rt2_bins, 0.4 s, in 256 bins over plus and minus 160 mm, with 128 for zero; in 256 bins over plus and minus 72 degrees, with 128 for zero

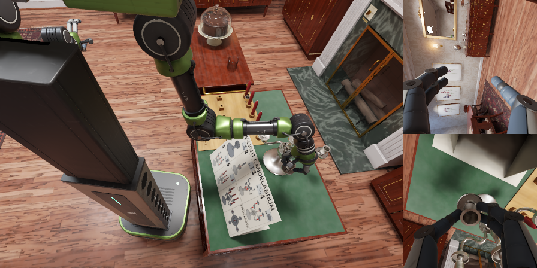R 47 -698 1019, 4 0 -100, 68 73 3, 24, tips 0 -21 144, 12 20 146, -12 19 146. L 501 325 1233, 95 24 -18, -17 -4 -98, 80, tips 0 49 146, 12 -48 147, -12 -48 147. Base. Camera -347 -345 1817, 53 5 -85, 12 -99 2

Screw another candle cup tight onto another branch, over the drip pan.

0 128 128 128 128 128 141 245 128 144 121 128 114 123 128 114 123 128 128 128 128 128 128 93 128 128 128 128 128 128 128 128 128 128 128 128
